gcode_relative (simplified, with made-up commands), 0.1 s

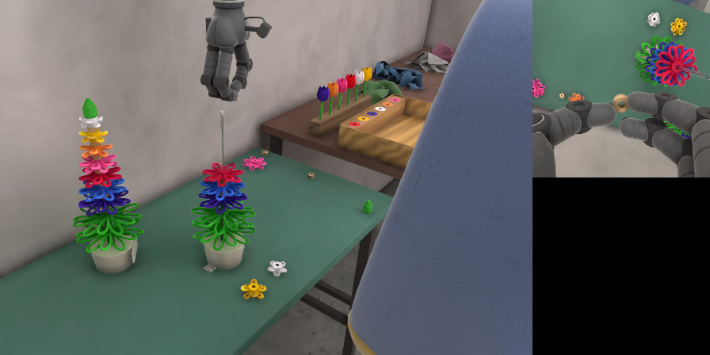R 653 12 342, 0 -1 -100, -44 90 -1, 7, tips 0 -17 159, 15 15 160, -15 10 159. Camera -119 553 674, 67 -56 -49, -63 -78 3

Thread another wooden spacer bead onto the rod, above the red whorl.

G91 G1 X-13.4 Y14.1 Z9.8 A0.0 B0.0 C0.0 S0.0
